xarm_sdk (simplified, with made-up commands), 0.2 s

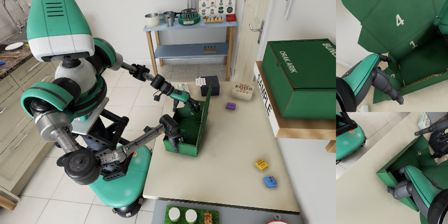R 532 -124 31, 17 -30 -94, -9 94 -32, 5, tips 16 37 123, 23 59 124, 6 56 124, -10 40 60, -21 40 54. L 545 99 74, 20 0 -98, -98 5 -20, 96, tips 13 23 118, 21 -104 125, 7 -115 123, -10 -40 66, -21 -39 59. Base. Camera 681 -636 784, -23 69 -69, 97 20 -11
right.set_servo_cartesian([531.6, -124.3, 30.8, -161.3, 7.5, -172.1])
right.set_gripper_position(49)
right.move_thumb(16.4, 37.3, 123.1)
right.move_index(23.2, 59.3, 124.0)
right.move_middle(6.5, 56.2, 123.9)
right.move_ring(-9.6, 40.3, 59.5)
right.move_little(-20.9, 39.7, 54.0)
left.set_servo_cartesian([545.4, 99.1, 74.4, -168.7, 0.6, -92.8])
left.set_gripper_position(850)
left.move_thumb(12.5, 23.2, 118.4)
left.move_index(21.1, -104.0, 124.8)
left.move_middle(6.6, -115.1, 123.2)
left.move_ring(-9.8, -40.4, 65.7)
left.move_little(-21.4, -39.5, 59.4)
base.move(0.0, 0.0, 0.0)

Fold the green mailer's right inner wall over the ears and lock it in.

right.set_servo_cartesian([532.8, -125.4, 32.1, -164.4, 7.2, -172.0])
right.set_gripper_position(0)
right.move_thumb(19.1, 66.1, 109.0)
right.move_index(21.2, 46.5, 118.9)
right.move_middle(5.2, 42.2, 115.9)
right.move_ring(-9.7, 41.3, 57.3)
right.move_little(-20.8, 39.8, 52.5)
left.set_servo_cartesian([545.2, 99.6, 71.3, -169.5, 0.5, -92.8])
left.move_thumb(12.5, 23.4, 118.0)
left.move_index(20.7, -105.9, 124.3)
left.move_middle(6.0, -110.3, 125.2)
left.move_ring(-9.9, -40.5, 65.4)
left.move_little(-21.2, -39.5, 59.4)
